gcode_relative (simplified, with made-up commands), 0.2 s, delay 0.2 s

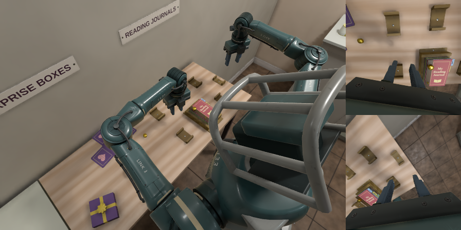R 478 -430 178, 0 -2 -100, -24 -97 2, 51. L 443 -45 114, 1 -1 -100, -11 -99 1, 33. Base. Camera 33 274 822, 46 -34 -82, -60 -80 -1

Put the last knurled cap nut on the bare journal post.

T2 G91 G1 X6.2 Y33.8 Z0.3 A-0.1 B0.0 C8.1 S33.0
